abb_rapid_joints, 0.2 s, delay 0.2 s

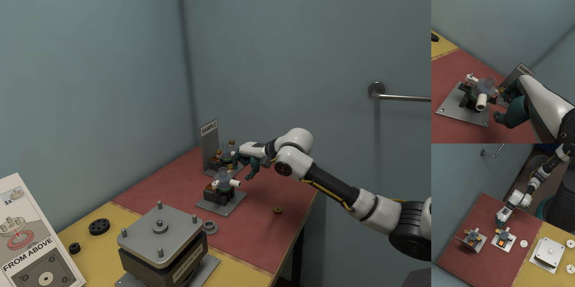R joints 19 24 105 9 -58 18, 590 -378 105, 42 -8 -91, 89 -16 42, 22, tips 15 20 124, 15 72 125, 6 43 74, -10 40 66, -21 39 59. Torso joints 285. Base. Camera 232 261 526, 53 -75 -40, -83 -55 -7
MoveAbsJ [18.7,24.2,104.9,8.6,-57.7,17.7], vmax, fine, tool0;
g_MoveTo 22.3;
Set_thumb [15.3,20.1,124.1];
Set_index [14.7,71.5,125.1];
Set_middle [6.2,43.2,73.8];
Set_ring [-9.6,40.2,65.7];
Set_little [-21.3,38.8,59.4];
Set_torso [284.7];
Set_base [0.0,0.0,0.0];

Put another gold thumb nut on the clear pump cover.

MoveAbsJ [19.6,20.9,105.3,6.6,-58.9,16.2], vmax, fine, tool0;
g_MoveTo 23.2;
Set_thumb [15.4,19.2,124.1];
Set_index [15.1,73.1,125.4];
Set_middle [6.1,43.7,73.4];
Set_ring [-9.7,40.2,65.8];
Set_little [-21.1,38.8,59.5];
Set_base [0.0,0.1,0.0];
